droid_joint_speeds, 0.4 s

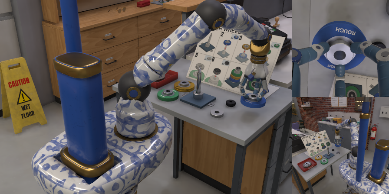R joints 50 41 37 87 -27 61 -78, 531 -220 87, 0 -1 -100, 31 95 -1, 39, tips 0 -29 146, 23 13 146, -23 13 146. Torso joints 571. Base. Camera -687 -736 726, 66 60 -45, 67 -74 -2

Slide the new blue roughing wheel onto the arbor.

[-0.12, -0.50, 0.19, 0.16, 0.28, 0.28, 0.21, 0.83, 0.000, 0.000, 0.000, 0.000, 0.000, 0.000, 0.000, 0.000, 0.000, 0.000, 0.000, 0.000, 0.000]
